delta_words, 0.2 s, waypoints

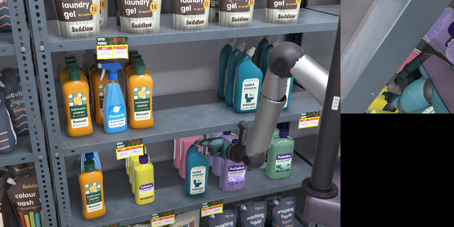R 110 671 1234, -95 12 28, 30 25 92, 8, tips 20 30 124, 15 62 125, 7 45 62, -10 43 56, -22 42 51. Camera 898, 0 41 91, 100 0 0

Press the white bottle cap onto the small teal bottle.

R right 6 up 7 away 1 tipaway 2 cw 1 tipright 3 close 8t500537482i507464480m500500500r500500500l501499501
